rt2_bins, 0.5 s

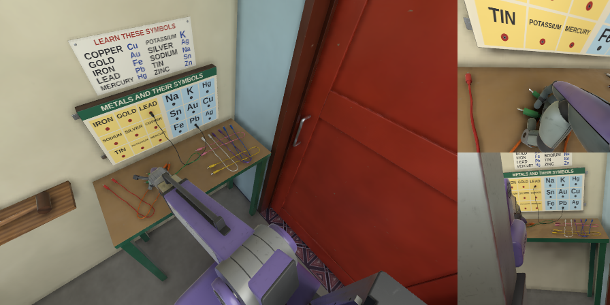R 689 2 -4, 24 38 -89, 76 -64 -6, 7, tips 17 29 104, 19 65 103, 6 36 87, -9 32 78, -18 32 71. Base. Camera 11 117 855, 48 -46 -74, -69 -72 0

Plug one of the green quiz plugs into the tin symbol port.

0 128 128 128 128 128 128 254 128 132 128 129 122 127 128 128 128 128 128 128 128 128 128 128 128 128
